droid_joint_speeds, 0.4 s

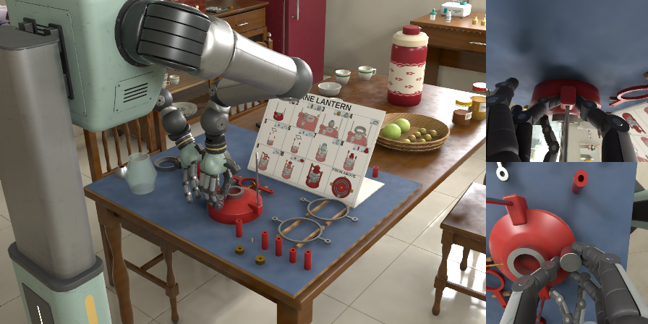R joints 65 8 -104 87 -71 -23 -8, 403 9 86, -1 -1 -100, -100 7 0, 23, tips 0 -16 148, 23 16 150, 0 26 151, -23 8 146. L joints 64 40 -116 85 -18 13 -48, 463 98 60, 1 -64 -77, 100 0 0, 15, tips 0 18 144, 23 -78 145, 0 -14 145, -23 -78 145. Torso joints 887. Base. Camera -553 -956 863, 66 60 -44, 66 -75 -3

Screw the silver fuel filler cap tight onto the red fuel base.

[-0.10, 0.07, 0.13, 0.01, -0.06, -0.09, 2.03, 0.93, 0.000, 0.041, -0.028, -0.006, 0.008, 0.003, 0.003, 0.001, 0.000, 0.000, 0.000, 0.000, -0.01, -0.01, 0.00, -0.01, 0.00, 0.00, 0.00, 1.00, 0.000, 0.002, 0.003, 0.000, 0.000, 0.000, 0.000, -0.003, 0.001, 0.000, 0.000, 0.000, 0.004, 0.000, 0.000, 0.000]
